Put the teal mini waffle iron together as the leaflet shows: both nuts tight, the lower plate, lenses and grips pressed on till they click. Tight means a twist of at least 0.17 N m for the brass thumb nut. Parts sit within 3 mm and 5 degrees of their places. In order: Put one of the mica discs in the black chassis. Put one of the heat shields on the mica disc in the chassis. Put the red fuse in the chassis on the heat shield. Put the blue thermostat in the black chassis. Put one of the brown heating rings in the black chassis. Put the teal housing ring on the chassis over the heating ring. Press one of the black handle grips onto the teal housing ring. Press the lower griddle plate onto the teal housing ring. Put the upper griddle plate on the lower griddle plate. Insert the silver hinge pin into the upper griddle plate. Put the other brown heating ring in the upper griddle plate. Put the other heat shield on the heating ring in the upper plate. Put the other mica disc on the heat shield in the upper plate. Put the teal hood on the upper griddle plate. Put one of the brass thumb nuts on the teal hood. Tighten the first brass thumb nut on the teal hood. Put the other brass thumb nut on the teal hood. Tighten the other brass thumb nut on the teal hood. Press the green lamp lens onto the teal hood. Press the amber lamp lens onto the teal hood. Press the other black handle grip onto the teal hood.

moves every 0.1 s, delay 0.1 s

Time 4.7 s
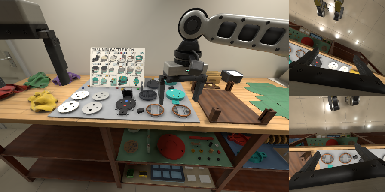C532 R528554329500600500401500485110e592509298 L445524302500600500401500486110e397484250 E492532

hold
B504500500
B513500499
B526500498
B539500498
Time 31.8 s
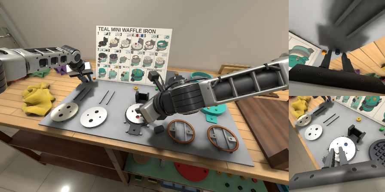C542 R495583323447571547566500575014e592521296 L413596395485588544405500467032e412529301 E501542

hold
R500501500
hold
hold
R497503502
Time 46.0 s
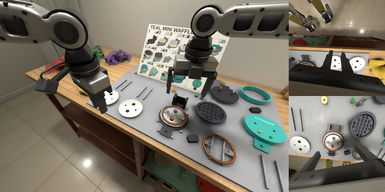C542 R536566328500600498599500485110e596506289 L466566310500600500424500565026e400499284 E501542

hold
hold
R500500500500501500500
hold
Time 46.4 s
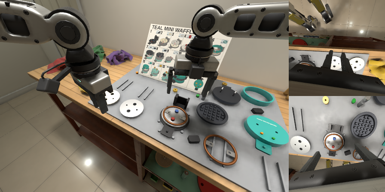C542 R537566328500600498599500485110e596506289 L466566310500600500424500565026e400499284 E501542

hold
R507500502500501500466
R515501504501503499500
R528502508501505499500
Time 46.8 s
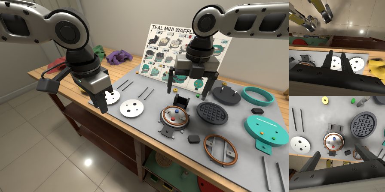C542 R539566329500600498599500483086e598507288 L466566310500600500424500565026e400499284 E501542

R539502511502507498500
R550503514503509498500e522504482
R557503516503510498500e522505481
R560504517503510498500e521507481
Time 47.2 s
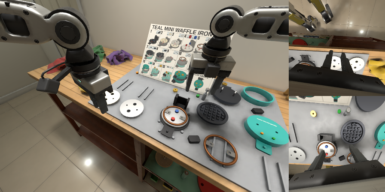C542 R557567334503600501596498472076e607509281 L466566310500600500424500565026e400499284 E501542

R560506517503510497500e518509483
R560507517504511497500e515509485
R560508516504511498500e513509487
R560508516504511498500e510508490
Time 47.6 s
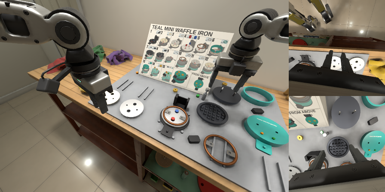C542 R580569340506600505591497459076e613512275 L466566310500600500424500565026e400499284 E501542

R559508517503511498500e506507494
R558510516503510498500e504508497
R556510516504510498500e502508500
R554510515504509498500e500508503
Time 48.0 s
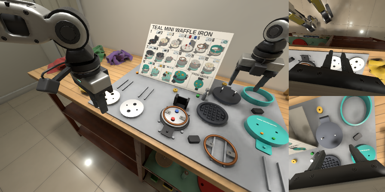C542 R608573348509599509582497443076e616516272 L466566310500600500424500565026e400499284 E501542

R551511515504509498500e497508507
R548512514504509498500e495509510
R544513513504508498500e493510513
R536513512503506499500
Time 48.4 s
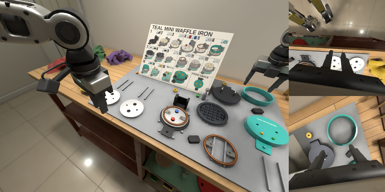C542 R631578354513598512574499432076e614520276 L466566310500600500424500565026e400499284 E501542

R526512509502504499500
R515509506502502499500
R507506504501501500500
R502503502
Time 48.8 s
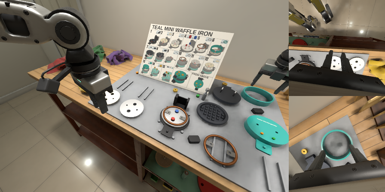C542 R641583357515598514570500429076e611524281 L466566310500600500424500565026e400499284 E501542

hold
hold
R500500500
hold
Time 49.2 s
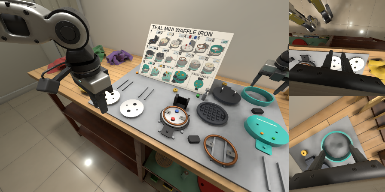C542 R641583357515598514570500428076e611524281 L466566310500600500424500565026e400499284 E501542

R500503500
R500507501
R500511501501501500500
R500514502
R501515501
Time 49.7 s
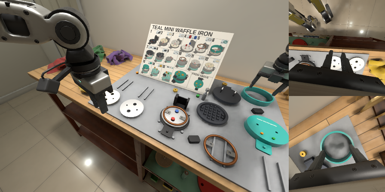C542 R641587358515598515569501428076e611526281 L466566310500600500424500565026e400499284 E501542

R500513501500500499500
R500509501
R500505500
hold
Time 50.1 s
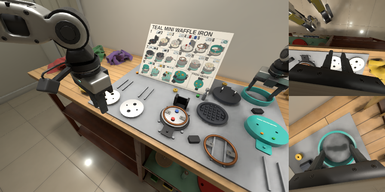C542 R641592358516598515569500428076e610528282 L466566310500600500424500565026e400499284 E501542

hold
hold
R500500500500500500519
hold
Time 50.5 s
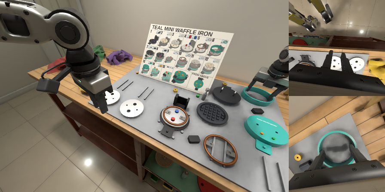C542 R641592358516598515569500428090e610528282 L466566310500600500424500565026e400499284 E501542

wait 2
R500498500
R500495500
R498489500
R493482499
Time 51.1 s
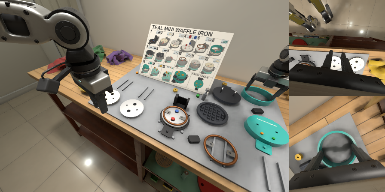C542 R641591358516598515569500428091e610527282 L466566310500600500424500565026e400499284 E501542

R485475498
R477470497e507481490
R469468496e506479490
R462467496e504481490
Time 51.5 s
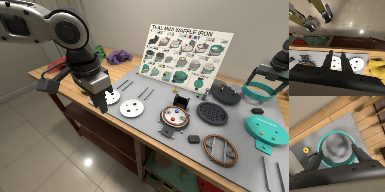C542 R633580357516598515569500428091e613520277 L466566310500600500424500565026e400499284 E501542

R459468495e502483493
R458470495e499483496
R461474495
R466479496
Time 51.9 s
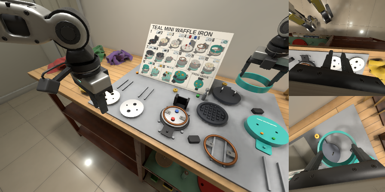C542 R616566355516598515569500428091e613513275 L466566310500600500424500565026e400499284 E501542

R474485497
R483490498
R491495499
R496498500
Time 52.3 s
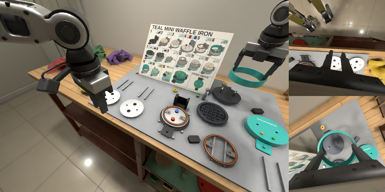C542 R606560354516598515569500428091e613511275 L466566310500600500424500565026e400499284 E501542

hold
R500500500
hold
B500500495
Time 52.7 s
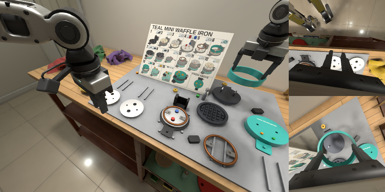C542 R605560354516598515569500428091e612511275 L466566310500600500424500565026e400499284 E501542

B500500482
L501500500 B500500464
R502500499 B500500448
B500500440
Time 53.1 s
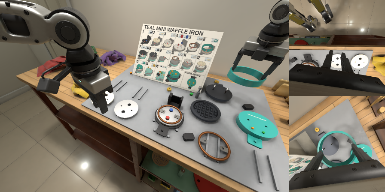C542 R606560354516598515569500428091e613511275 L466566310500600500424500565026e400499285 E501542

R501500499 B500500440
L500500500 B500500448
B500500462
B500500481
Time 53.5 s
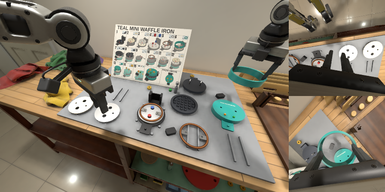C542 R606560353515598515569500428091e612511276 L466566311500600500424500565026e399499283 E501542

R498499501 L499500500
L498500500
R499500501
hold
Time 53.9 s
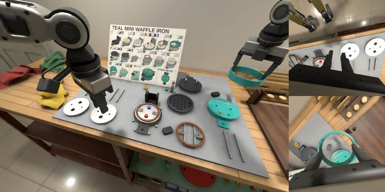C542 R606560354516598515569500428091e613511275 L466566310500600500424500565026e400499284 E501542

hold
hold
R494500499500498500500 L500499506
R486500497500496500500 L500499513
R476499494499493500500 L501499522
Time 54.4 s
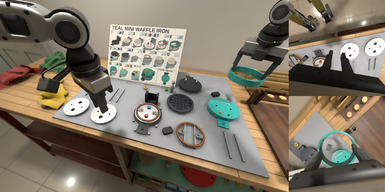C542 R604560353515598515571500429091e612511275 L466565312500600500424500565026e401499285 E501542

R466499492499490501500 L501499530
R456499490499487501500 L501500533
R450500489499485501500e495495504 L500501531
R446500488499484501500e491491507 L500501524
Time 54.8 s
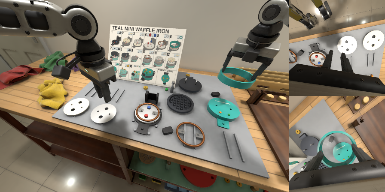C542 R588560350512598516581500441091e611510276 L467565325500600499424500565026e405501290 E501542

R445501488499484501500 L500501516
R446503487499484500500 L500501508
R446504487499484500500
R446504488500484501500
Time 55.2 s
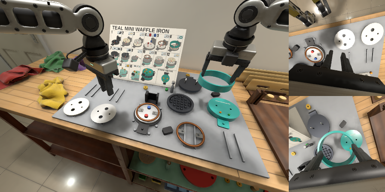C542 R564561344508598517593499463091e606507281 L467566331500600500424500565026e407502291 E501542

R446504488500484501500e481494515
R447505488500485501500e478493516
R448505488500485501500e476495517
R449506488500485501500e475498517
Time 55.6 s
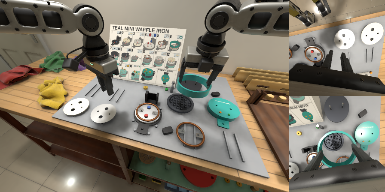C542 R541563339503598519599500485091e597505288 L467566331500600500424500565026e407502291 E501542

R451507489501485500500e473499517
R453508490501486500500e472499516
R455508490501487500500
R458509490501488500500
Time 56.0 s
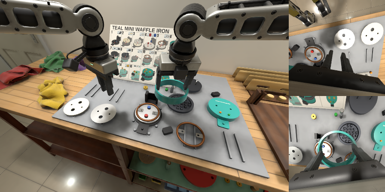C542 R520566334499598520600500507091e585505295 L467566331500600500424500565026e407502291 E501542

R462510492501489501500
R471513494501491501500
R480517495501494500500
R488521497501496500500e490506505
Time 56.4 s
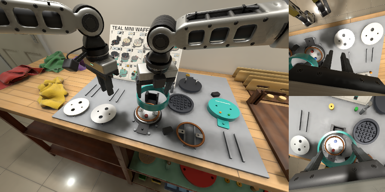C542 R506571331496598521598500522091e576508299 L467566331500600500424500565026e407502291 E501542

R495522499
R499520500
R500518500
R500513500
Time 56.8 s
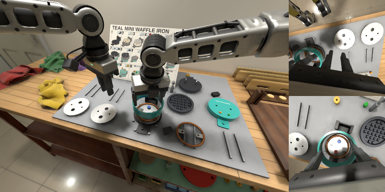C542 R503579331495598521597499524091e574510301 L467566331500600500424500565026e407502291 E501542

R501508499
hold
hold
hold
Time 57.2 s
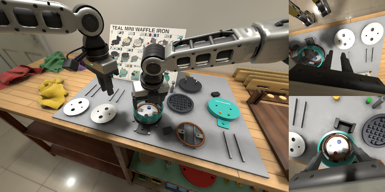C542 R503583330495598521597500524091e574512301 L467566331500600500424500565026e407502291 E501542

hold
hold
R500499501
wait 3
R499501500499500500500
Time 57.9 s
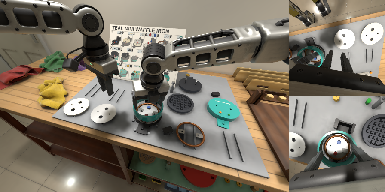C542 R503583331495598521597500524091e574512301 L467566331500600500424500565026e407502291 E501542

R499503500
R499504500
R500505500
R500505499
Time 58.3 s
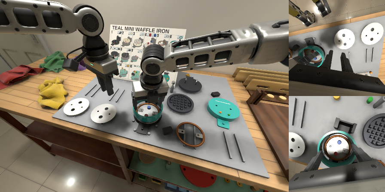C542 R503585331495598520597500524091e573513302 L467566331500600500424500565026e407502291 E501542

R500506499
R500506500
R500506500
R500505500
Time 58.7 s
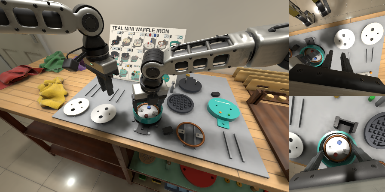C542 R503587331495598520597500524091e573515302 L467566331500600500424500565026e407502291 E501542

R500505500
R500505500
R500505500
R500503500
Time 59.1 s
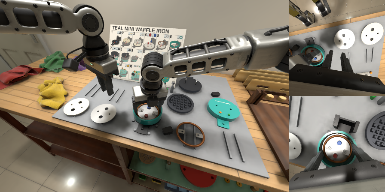C542 R503589331495598520597500524091e573516302 L467566331500600500424500565026e407502291 E501542

hold
hold
R500500500500500500490
hold
hold
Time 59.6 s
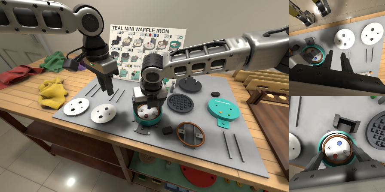C542 R503590331495598520597500524086e573516302 L467566331500600500424500565026e407502291 E501542

hold
hold
R500496499
R501492499499502500500
R507486501499506501500
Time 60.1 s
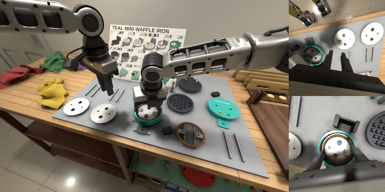C542 R503589330495598520597500524081e573516302 L467566331500600500424500565026e407502291 E501542

R513483504499512502500e512489494
R521481507498521504500e517488492
R528481509496528505500e522491490
R534482512496534506500e525494489
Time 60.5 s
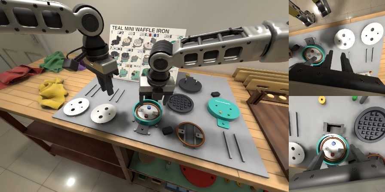C542 R512580333496598518600506494081e581511299 L467566331500600500424500565026e407502291 E501542

R537484513496537506500e525495488
R538485514496539506500e524496487
R539488514496539505500e521498488
R538491514496539504500e519500489
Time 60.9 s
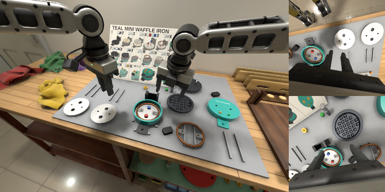C542 R528574339496599515580512441081e591509293 L467566331500600500424500565026e407502291 E501542

R538495514496539504500e516499490
R538498514496539504500e515500490
R538499514496539504500e513501491
R538500514497538503500
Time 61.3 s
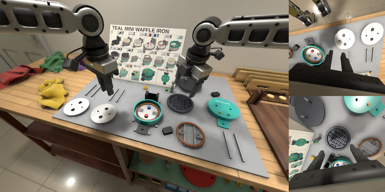C542 R544572345497599510532511406081e598510289 L467566331500600500424500565026e407502291 E501542

R539501514497538503500
R538502513497539502500
R538503513497540502500e506502496
R538506514497539502500e504503498
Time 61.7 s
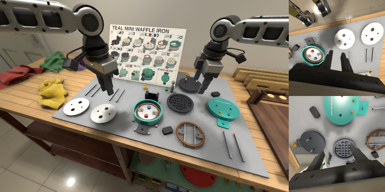C542 R561573351498600507474506404081e601511287 L467566331500600500424500565026e407502291 E501542

R538509514497539502500e502504500
R538514513497539501500
R538516514497539500500
R537518514497538500500
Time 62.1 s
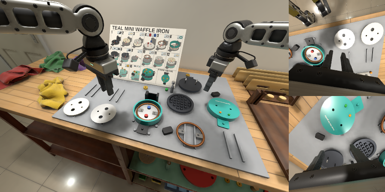C542 R576578356499600504430502429081e602513287 L467566331500600500424500565026e407502291 E501542

R534518513498535500500
R528517510499529500500
R521515507499522500500e494506506
R513511505499513499500e494505505
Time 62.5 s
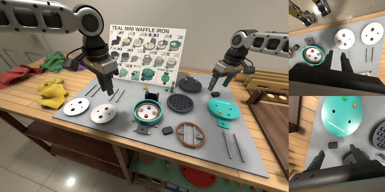C542 R589585361499600501405499470081e601519290 L467566331500600500424500565026e407502291 E501542

R506508503500506499500e497504503
R502505500500502500500
R501501500
hold
